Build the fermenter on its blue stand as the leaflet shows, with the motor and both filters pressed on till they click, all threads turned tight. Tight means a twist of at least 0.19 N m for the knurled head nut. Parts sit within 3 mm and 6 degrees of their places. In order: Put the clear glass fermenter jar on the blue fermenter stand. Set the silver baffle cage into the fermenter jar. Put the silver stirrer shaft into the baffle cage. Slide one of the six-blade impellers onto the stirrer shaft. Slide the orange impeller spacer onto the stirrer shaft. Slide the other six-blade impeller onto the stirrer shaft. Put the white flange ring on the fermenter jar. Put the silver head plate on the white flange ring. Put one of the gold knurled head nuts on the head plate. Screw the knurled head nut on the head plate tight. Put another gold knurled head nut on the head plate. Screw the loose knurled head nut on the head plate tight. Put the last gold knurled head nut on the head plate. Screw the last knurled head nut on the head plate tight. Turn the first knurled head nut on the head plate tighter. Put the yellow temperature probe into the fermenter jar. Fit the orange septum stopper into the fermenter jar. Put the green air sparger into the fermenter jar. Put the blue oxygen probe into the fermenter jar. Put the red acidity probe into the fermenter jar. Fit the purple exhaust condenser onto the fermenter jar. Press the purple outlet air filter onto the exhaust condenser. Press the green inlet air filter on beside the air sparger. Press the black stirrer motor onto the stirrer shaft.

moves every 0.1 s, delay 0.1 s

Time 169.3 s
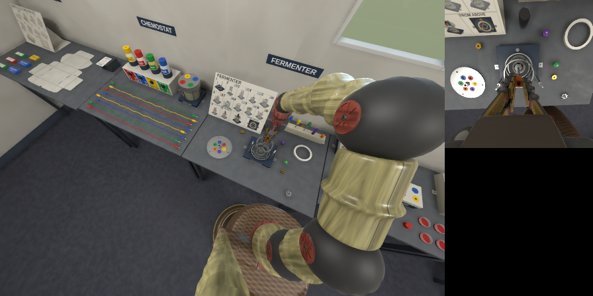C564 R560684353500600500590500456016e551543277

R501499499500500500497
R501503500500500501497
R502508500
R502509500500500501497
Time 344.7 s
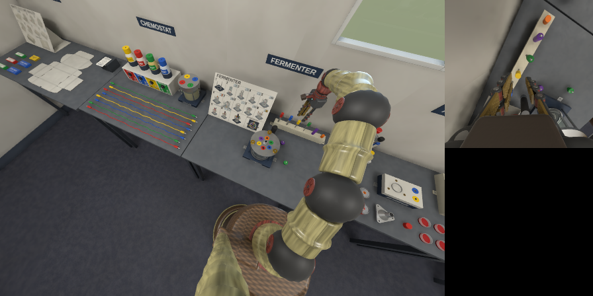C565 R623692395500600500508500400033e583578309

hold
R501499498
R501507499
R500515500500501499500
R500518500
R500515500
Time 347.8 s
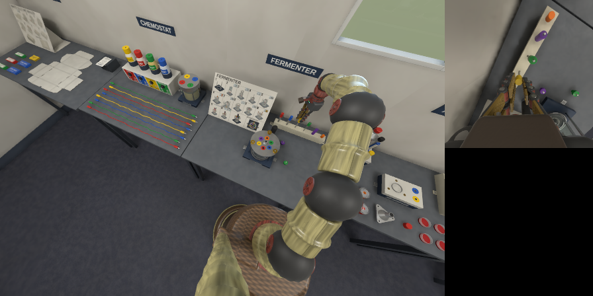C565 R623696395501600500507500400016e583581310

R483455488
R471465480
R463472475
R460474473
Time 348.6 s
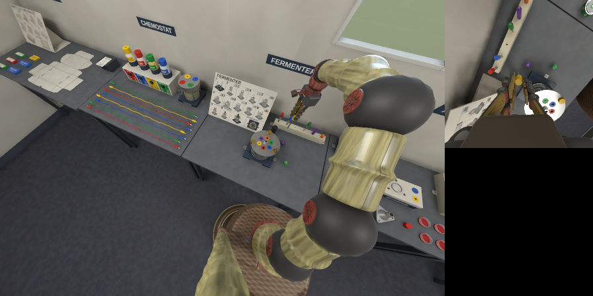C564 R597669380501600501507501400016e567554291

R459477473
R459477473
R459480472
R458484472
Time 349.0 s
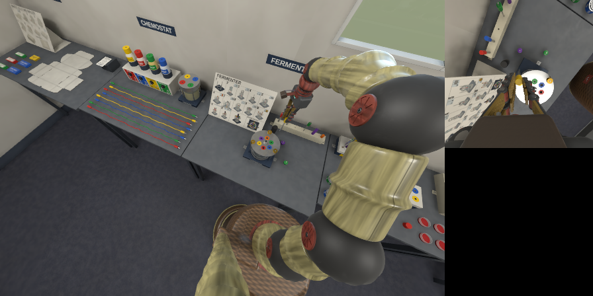C564 R580660369501600501507501400016e558544279

R457489471
R456493471
R457497471
R461500474
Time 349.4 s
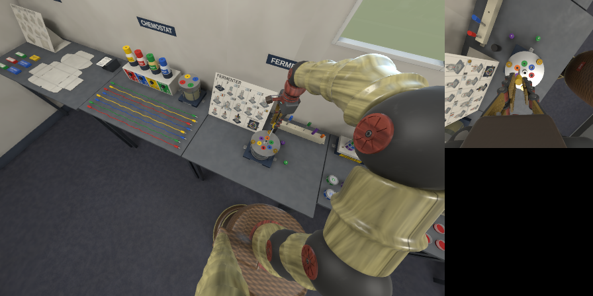C564 R561657357501600501507500400016e550537267

R475509483
R490516492
R499518498
R501512500
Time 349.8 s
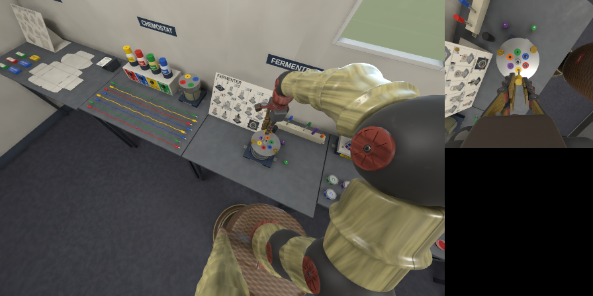C564 R553661352500600500507500400016e547536263

R500505498
R500500497
R500498498
hold
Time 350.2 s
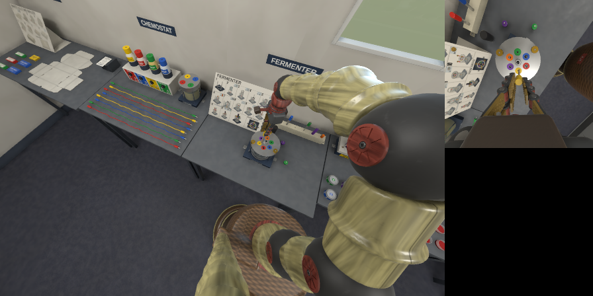C564 R552664352500600500507500400016e547537264

hold
hold
R501498499
R501498499
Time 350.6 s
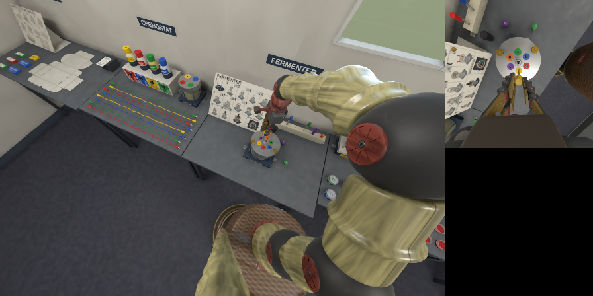C564 R552664352500600500507500400016e547537265

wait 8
R500499499
R499499499
R497500499
R497500499
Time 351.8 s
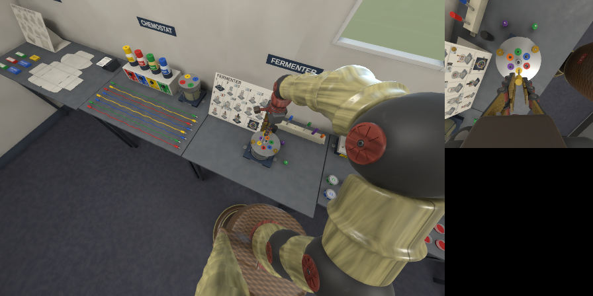C564 R552664352500600500507500400016e547537265

R497500499
R499501499
R500503499
R500504499
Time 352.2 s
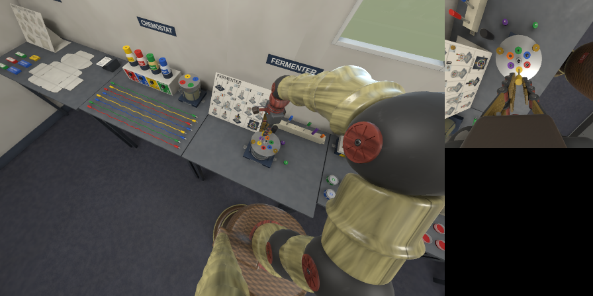C564 R551666353500600500507500400016e547538266

R500503499
R500502498
hold
R501499499
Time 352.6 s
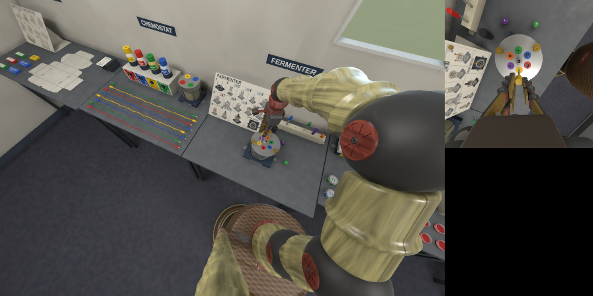C564 R551668352500600500507500400016e547538267

hold
hold
R501508498
R501517497
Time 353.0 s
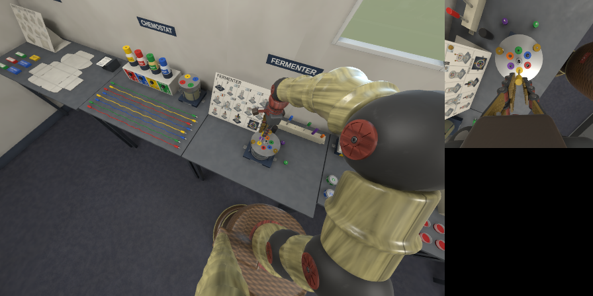C564 R551668353500600500507500400016e547538267

R501524497501500500500
R501525498
R501525497502500501500
R501524497
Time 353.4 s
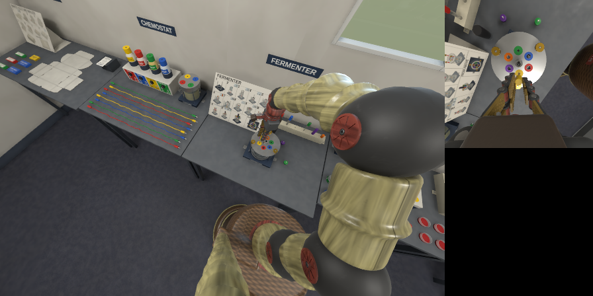C564 R551679352500600500507500400016e547541271

R501519497
R501513498
R500508498
R500507498
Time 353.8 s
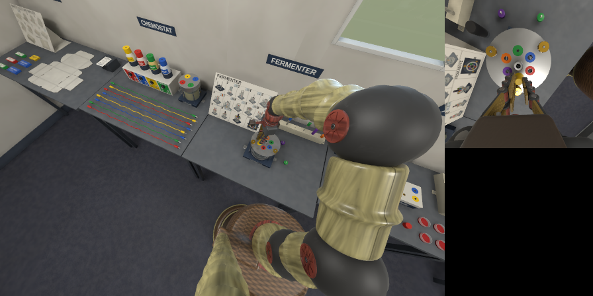C564 R551687352499600502507502400016e547544275

hold
R501500499
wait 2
R501499499500500500510
R500499499500500500507
hold
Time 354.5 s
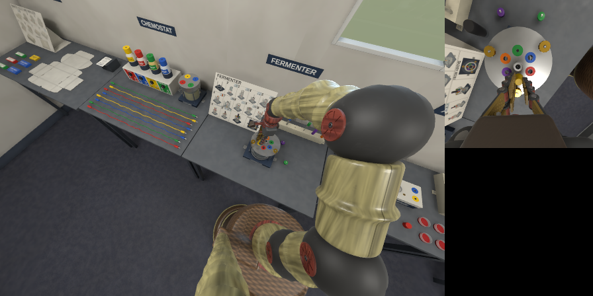C564 R551688352499600502507502400016e548545277

hold
hold
R501498498
R502491498
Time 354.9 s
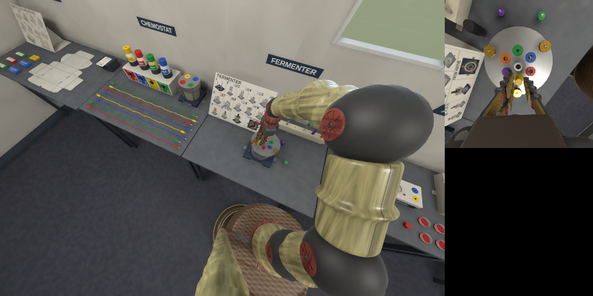C564 R551689352499600502507502400023e548545277

R503480499499500499500
R514476502499498499511
R532483506499494500500
R548494509499492500500
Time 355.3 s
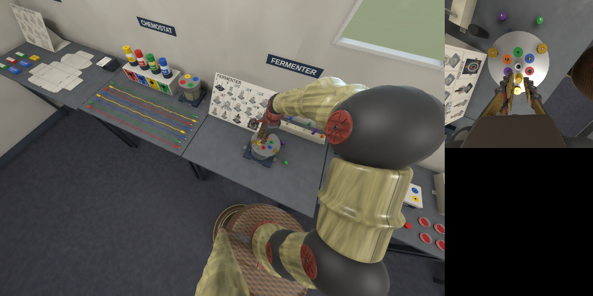C564 R554683352500600501508501400023e548543274

R554502512500491500500
R554507511500491500500
R553507510500490499500
R553506510500490499500
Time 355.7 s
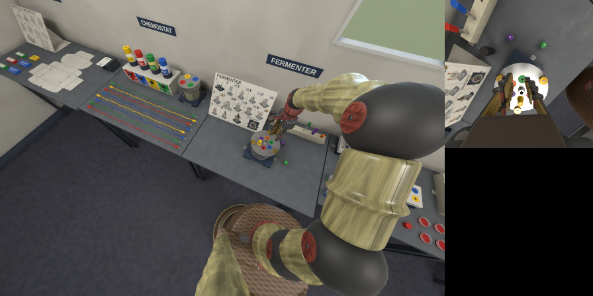C564 R574683357499600500521500402032e557546279

R553506510500490499500
R554507511501491499500
R554508511501491499500
R554507511501491499500
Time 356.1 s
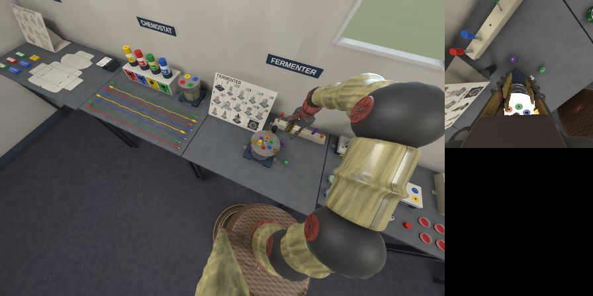C564 R597686362499600500534500406034e568552285

R553507511500490499500
R553506511500490499500
R553507511501491499500
R554507511501491499500
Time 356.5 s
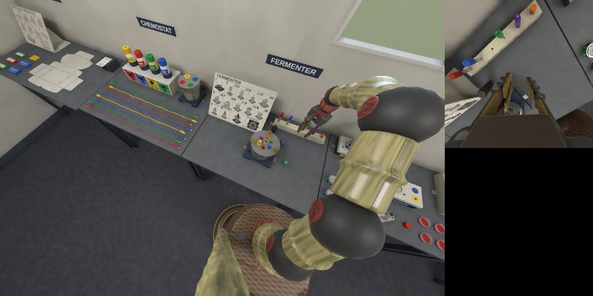C564 R620690366499600499547500412034e579560291

R553507510501490499500
R553507511501490499500
R553507511500491499500
R550510510500491499500
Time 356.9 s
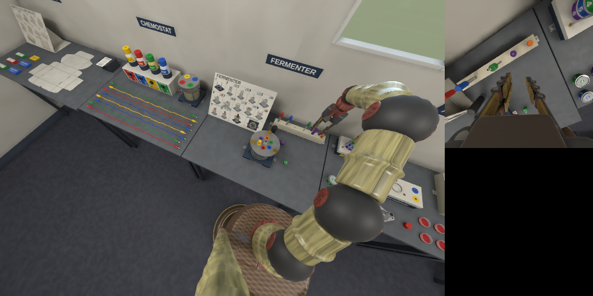C564 R645694372500600500561500420034e595574297

R546516509501492499500
R535520507501494499500
R520519504501496499500
R507514502
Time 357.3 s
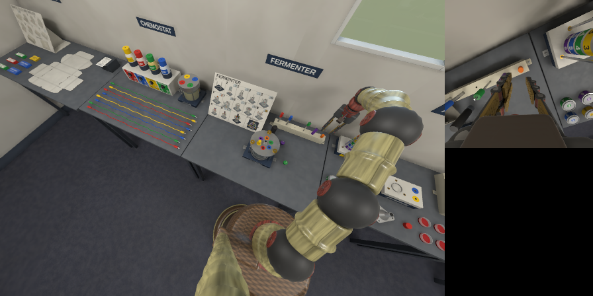C564 R662700375499600500568500427034e603585300

R501505500
R499499500
hold
R498499500500500500500
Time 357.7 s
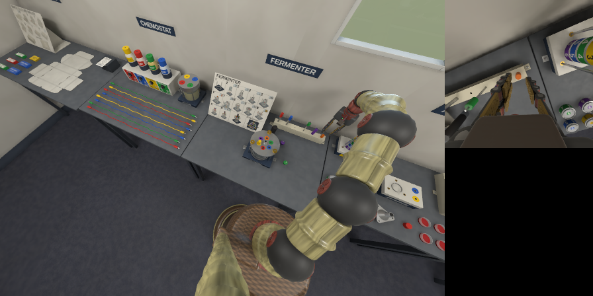C564 R664704375500600500569500428034e605588301

hold
hold
hold
hold
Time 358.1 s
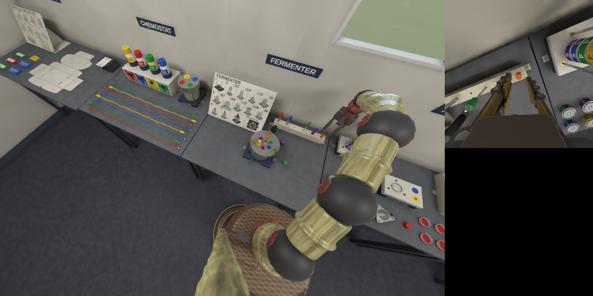C564 R664704376500600500569500428034e605588301

hold
hold
R497498499
hold
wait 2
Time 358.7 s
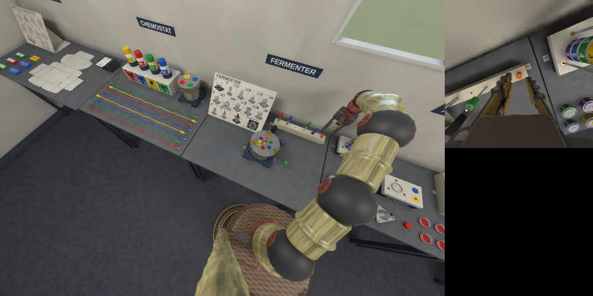C564 R664704376500600500569500428034e604588301

R498506498
R498514497
R497518497
R498515499
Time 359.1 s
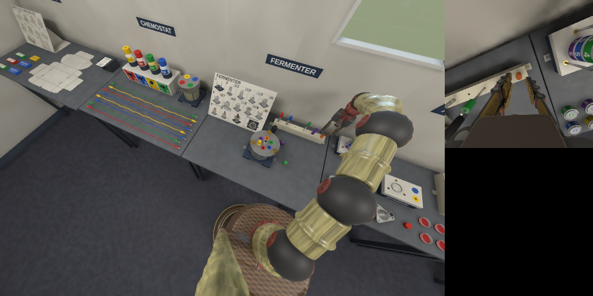C564 R663708375500600500569500428034e605589302

R498512499
R499510499
R499505499
R499501499
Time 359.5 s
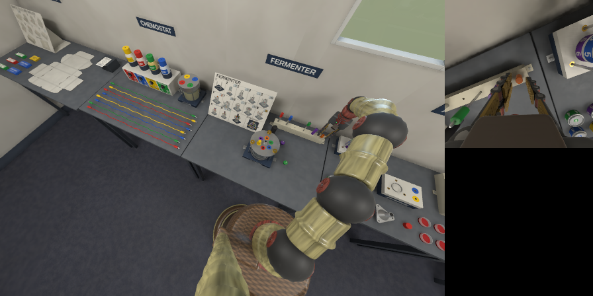C564 R663714375500600500569500428034e605593303

hold
R499498499500500500466
hold
R499499499
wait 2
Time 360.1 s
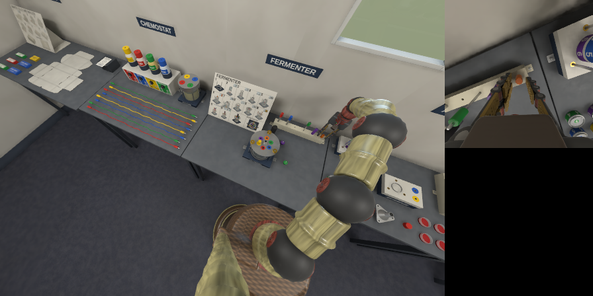C564 R663715375500600500569500428034e606593303

hold
hold
hold
hold
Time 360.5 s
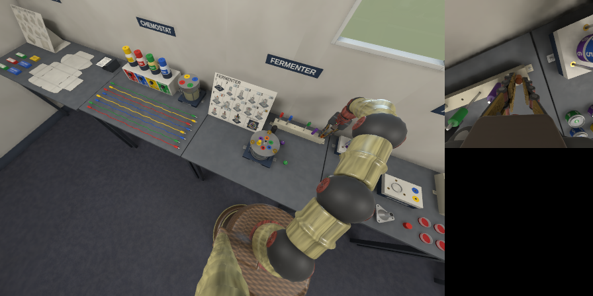C564 R663715375500600500569500428017e606593303

hold
hold
hold
hold
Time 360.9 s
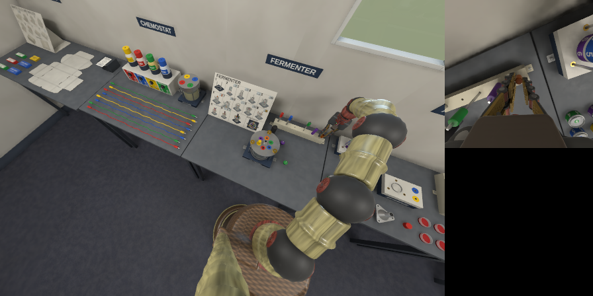C564 R663715375500600500569500428016e606593303

hold
R499485499
R497471499500499500500
R487459498500498500500
R473458495499498500500
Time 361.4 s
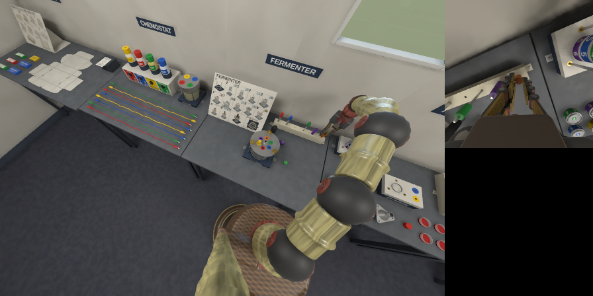C565 R663709375500600500570500428016e604590302

R461462494500497500500
R452471492500495500500
R447480491499494501500
R446484491499495501500
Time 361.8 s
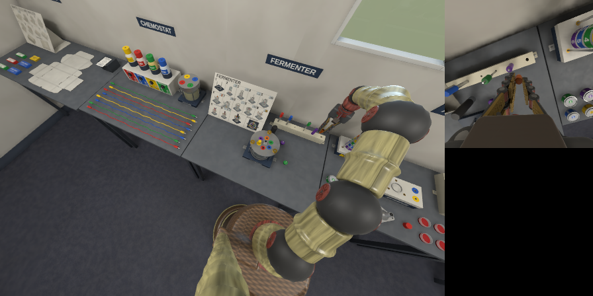C564 R648695373501600501573500432016e594574297

R446486491499495501500
R446486491499495501500
R446486491500495501500
R446486491500494501500
